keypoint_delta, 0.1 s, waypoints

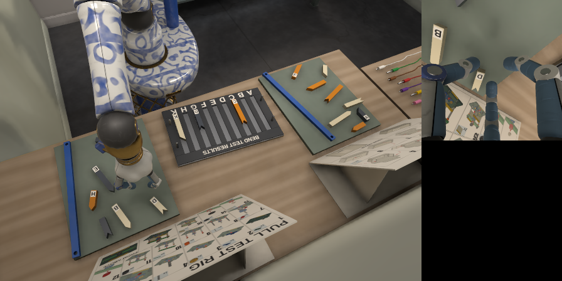R -170 671 260, -2 100 -1, 81 3 59, 37, tips 0 -27 146, 23 13 146, -23 13 147. Base. Camera 751, 2 87 50, 100 -3 0

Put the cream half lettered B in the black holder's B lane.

R483502474497499493502500502t500500500i499500500m501500500 B501501500
